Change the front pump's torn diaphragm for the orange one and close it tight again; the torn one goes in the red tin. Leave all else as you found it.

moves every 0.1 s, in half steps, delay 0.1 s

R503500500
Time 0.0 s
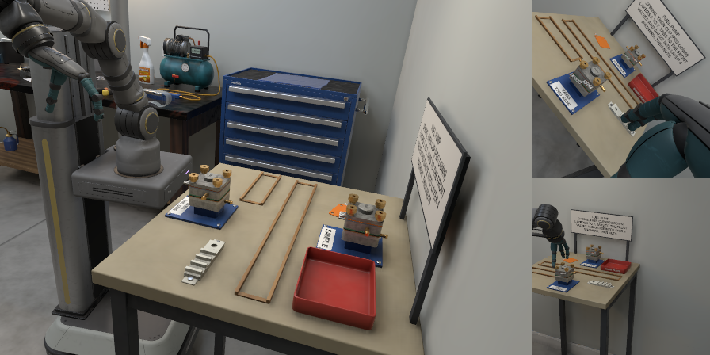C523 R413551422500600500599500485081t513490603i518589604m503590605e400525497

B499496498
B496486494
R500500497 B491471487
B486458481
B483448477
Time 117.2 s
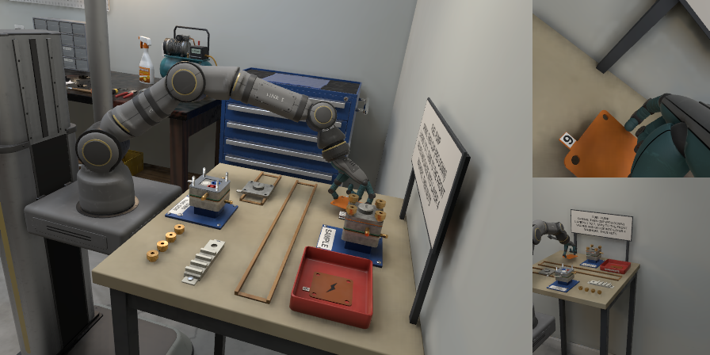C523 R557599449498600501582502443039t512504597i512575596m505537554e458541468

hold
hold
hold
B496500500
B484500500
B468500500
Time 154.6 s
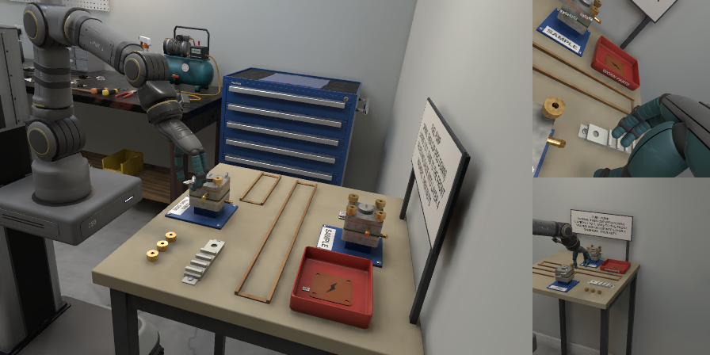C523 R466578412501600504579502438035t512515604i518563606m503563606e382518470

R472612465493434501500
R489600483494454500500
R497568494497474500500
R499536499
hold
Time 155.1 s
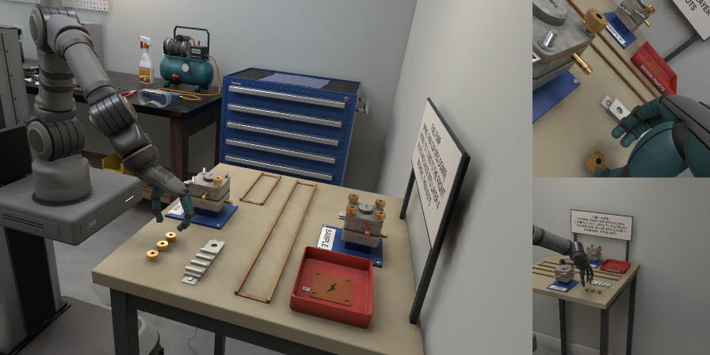C523 R461596406500600500596501471035t512515604i518563606m503563606e388519465

hold
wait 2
R503512500t500506500i500494500m500494500
R503522500
R503532500499498499500i500493500m500494500
R501532499t500505500i500493500m500494500
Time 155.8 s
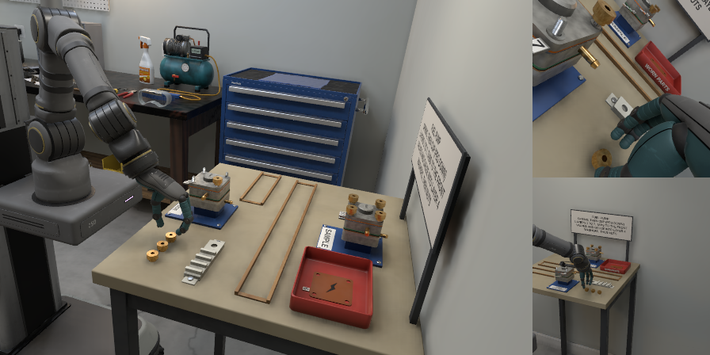C523 R461598406500600500596501472031t512517605i518561606m503561606e389519464

Rt500504500i500493500m500494500
R499512499500500500500t500504500i500493500m500494500
Rt500504500i500493500m500494500
Rt500504500i500493500m500494500
Rt500502499i500497499m500499499
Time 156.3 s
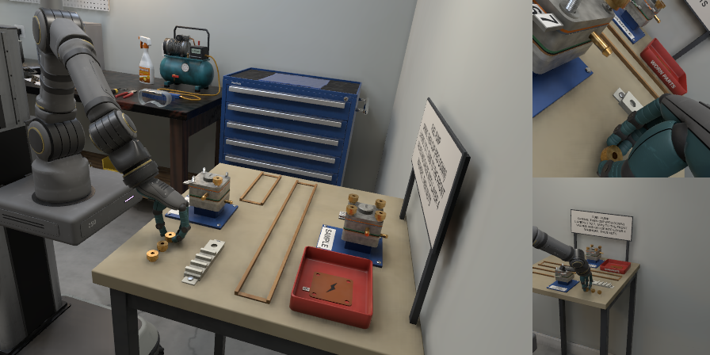C523 R461603406500600500596500472014t512524605i518550606m503552606e390520463

Rt501507498i499496498m500499499
Rt501512497i499495497m500498498
R501498499t501513496i499494497
R501484499t501512497i499492497m500496498
R503466500m500495498
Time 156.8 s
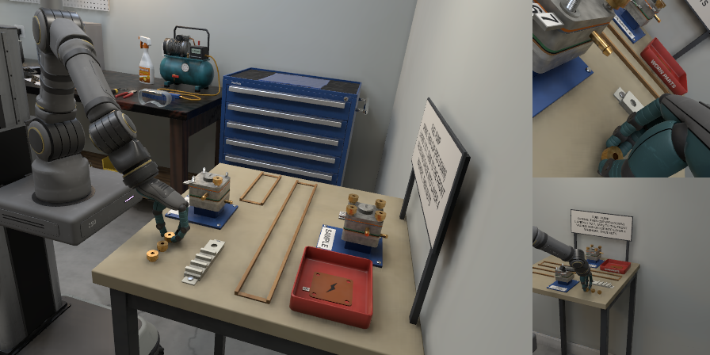C523 R461603406500600500596500472012t513525604i518548605m503551605e390520463

R503434500500494500500
R501406501500486500500
R507380510500478500500
R515372524500474500500
R534386553500472500500
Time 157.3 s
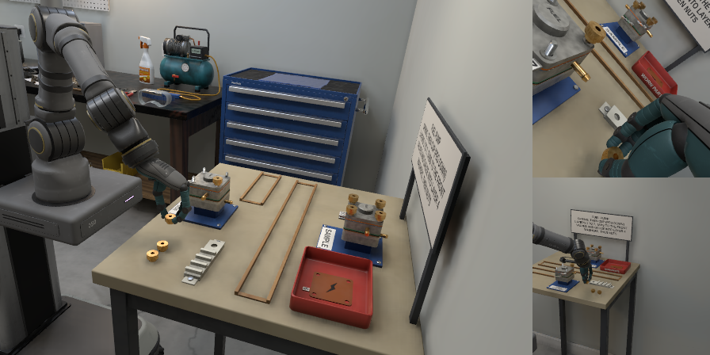C523 R462590406500600500597500478011t513525604i517548605m503550605e387519465

R553414582500470500500
R570448605500470500500
R578474619500468500500
R581490622501470501500
R578502619501470501500
